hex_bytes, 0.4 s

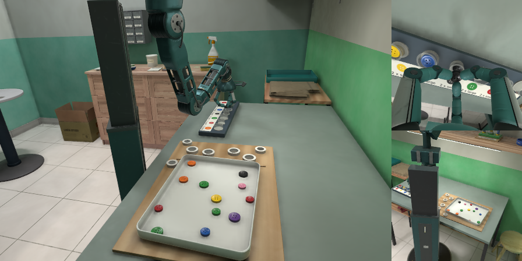R 148 441 1287, 0 100 0, -47 0 -88, 19, tips 0 -18 136, 14 8 137, -16 9 136. Base. Camera 509, -2 41 91, 100 4 0

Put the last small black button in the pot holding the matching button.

7FD80687B800800800F90800800800800800800800800800800800800
